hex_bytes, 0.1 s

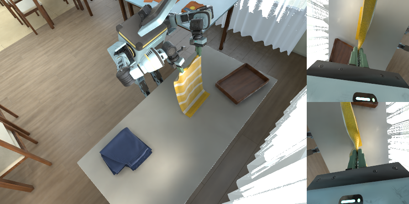R 80 981 850, 36 93 -5, 69 -30 -65, 4. L 215 981 991, 12 94 -31, -69 30 66, 4. Base. Camera 1404, -9 84 53, 99 11 0

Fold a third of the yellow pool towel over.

7F776383A85E80A819F537FC89883E7A97FC7F5F55800800800
